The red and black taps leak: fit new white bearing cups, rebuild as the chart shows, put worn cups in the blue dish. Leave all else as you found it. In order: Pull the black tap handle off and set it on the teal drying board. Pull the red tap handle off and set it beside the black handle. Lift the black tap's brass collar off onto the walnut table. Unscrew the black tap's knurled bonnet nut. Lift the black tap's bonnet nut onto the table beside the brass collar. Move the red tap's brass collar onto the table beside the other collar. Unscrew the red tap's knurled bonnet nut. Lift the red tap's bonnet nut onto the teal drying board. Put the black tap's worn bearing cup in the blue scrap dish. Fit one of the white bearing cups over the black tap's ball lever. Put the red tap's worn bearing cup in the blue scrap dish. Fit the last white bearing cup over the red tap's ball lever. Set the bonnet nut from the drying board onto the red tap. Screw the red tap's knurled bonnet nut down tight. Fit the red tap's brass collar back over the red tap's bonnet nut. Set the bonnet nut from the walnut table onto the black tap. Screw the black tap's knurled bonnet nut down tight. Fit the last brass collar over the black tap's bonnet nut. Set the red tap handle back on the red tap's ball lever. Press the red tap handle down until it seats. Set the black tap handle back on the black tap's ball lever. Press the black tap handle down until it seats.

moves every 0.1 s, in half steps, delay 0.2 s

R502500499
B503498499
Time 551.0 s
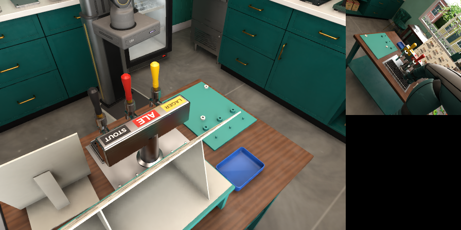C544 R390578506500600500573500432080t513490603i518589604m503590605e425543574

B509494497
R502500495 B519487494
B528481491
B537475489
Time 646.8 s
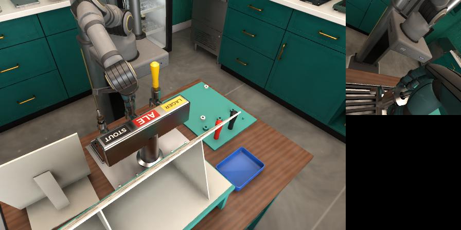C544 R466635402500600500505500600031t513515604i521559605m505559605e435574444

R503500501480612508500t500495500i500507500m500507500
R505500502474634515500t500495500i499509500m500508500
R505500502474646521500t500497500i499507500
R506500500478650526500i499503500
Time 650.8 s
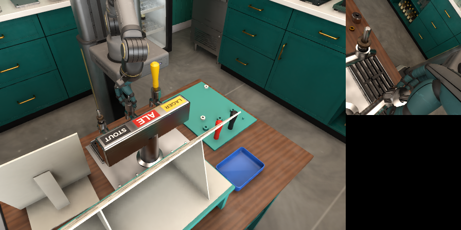C544 R465636402526595484420531552034t513514605i520561606m506561606e455552467

R501498491498352501500t501518496i499492498m500493497
R501498491498348501500m500492497
R503498492500346500500i499491498m500491497
R503498492500346500500t500511498i499494499m500493498
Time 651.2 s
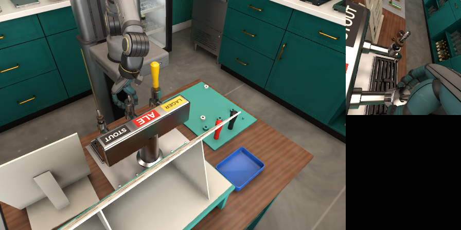C544 R465636401531595506407531482031t513517604i520560605m505561605e453548473

R504498494500346500500
R505498496500346500500e470490521
R507498497498346501500t499511498
R506498498498346501500t499513497i499493499m500492498
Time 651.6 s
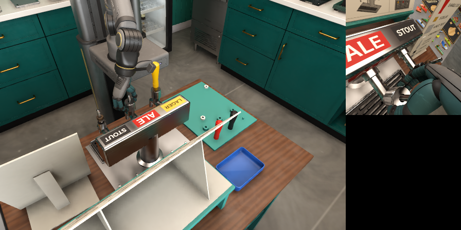C544 R465636401516595527452532418032t514516604i520560605m505561605e449546477

R506498500498346501500t499515497i499492499
R506498500500346500500t499516496i499491498m500491497
R505498502500346500500
R505498502501346497500e452520461
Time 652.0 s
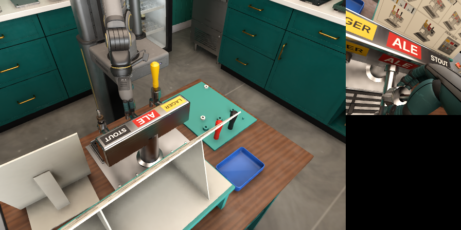C544 R466635401490595529528531409031t514517604i520560605m505561605e444546477

R504498505501346497500
R502498506501346497500
R500498506502346499500
R500498506502346499500
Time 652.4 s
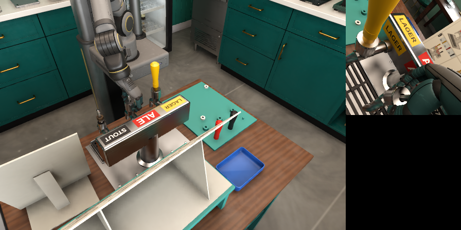C544 R466635401470595509590531469031t514517604i520560605m505561605e437549471

R498498505503346501500
R496498506503344501500
R495498504503344501500
R493498505503346501500
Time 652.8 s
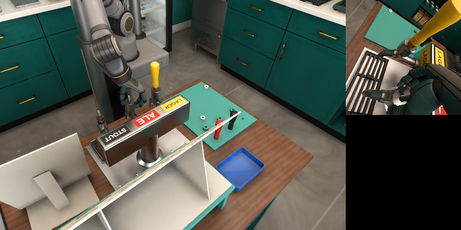C544 R466635402472595486587531538031t514517604i520560605m505561605e433555463

R493498503503346501500e494532464
R492498501501346502500
R494498500501354502500
R496498500501392502500
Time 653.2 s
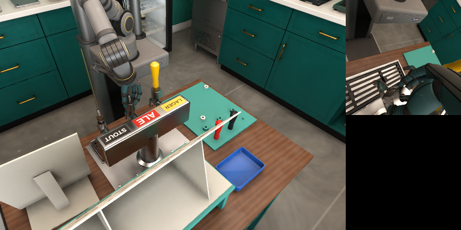C544 R465635402494595469520531593031t513517604i520560605m505561605e431560458

hold
hold
Rt498515497
hold
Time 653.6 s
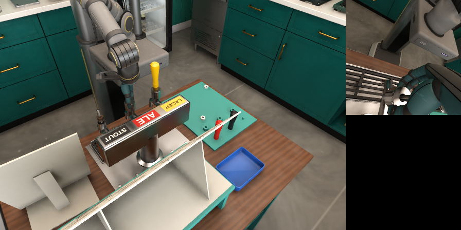C544 R465635402505595470486531594031t513517604i520560605m505561605e432561456

hold
R500498500500502500500t499512498i499494499m500493498
R502498499500510500500t500504500i500498500m500497500
R502500499500526500500t501500500i500501500m500501500
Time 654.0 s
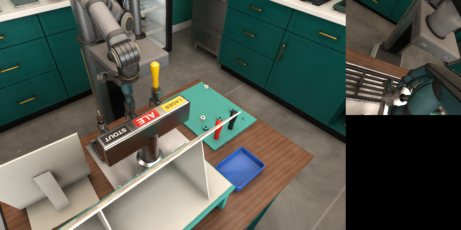C544 R465635402505595470486531594031t512517604i520560605m505561605e432561456

R504500498498548501500t501499500i500501500
R504500498498582501500t500498500i500502500m500502500
R506500500498614501500t500498500i500502500m500503500
R506500498500638500500t500495500i499506500m500506500
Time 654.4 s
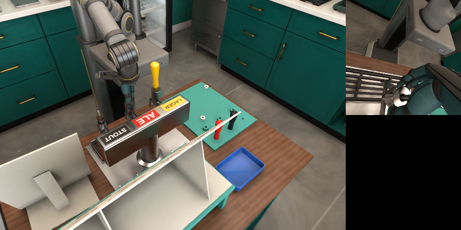C544 R466635402495595469514531594036t512515605i521563605m505563605e432560456

R507498495499648498500m500505500
R506498493501652497500m500503500
R506498493501654497500i500501500
R503500492502654499500
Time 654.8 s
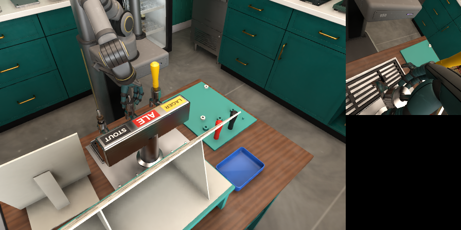C544 R466635401477595479571532563045t512511605i520568605m505568605e432557461

R501500491500654500500
R501500491500654500500
R499498492499654498500
R497498493499654498500
